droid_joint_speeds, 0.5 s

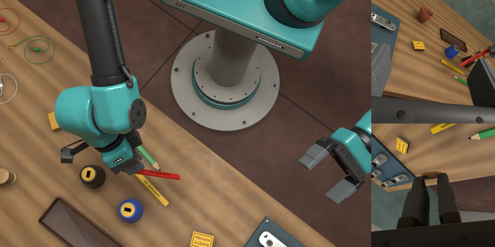R joints -19 39 97 7 32 52, 651 -36 970, 17 45 -88, -62 -64 -45, 14. L joints 32 20 129 115 55 39, 519 332 1002, 90 -39 -19, -27 -84 48, 94. Camera 717 118 1755, -24 -11 -96, -43 90 0

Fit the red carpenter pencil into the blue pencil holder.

[-0.05, 0.05, -0.12, -0.55, -0.01, -0.11, 1.00, 0.00, 0.00, 0.00, 0.00, 0.00, 0.00, 0.00]
